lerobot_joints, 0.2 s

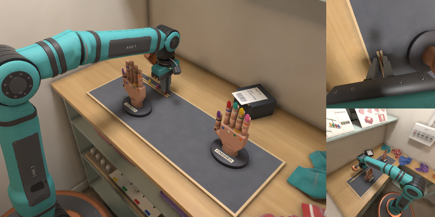R joints -19 3 103 0 74 -87, 645 204 900, 0 -1 -100, -96 -29 0, 14. Camera 224 -632 1604, 33 68 -66, 90 -44 0
{"j1.pos": -19.4, "j2.pos": 3.1, "j3.pos": 102.6, "j4.pos": -0.3, "j5.pos": 74.4, "j6.pos": -87.3, "grip.pos": 13}

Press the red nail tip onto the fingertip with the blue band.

{"j1.pos": -19.4, "j2.pos": 3.1, "j3.pos": 103.2, "j4.pos": -0.3, "j5.pos": 73.7, "j6.pos": -87.3, "grip.pos": 13}
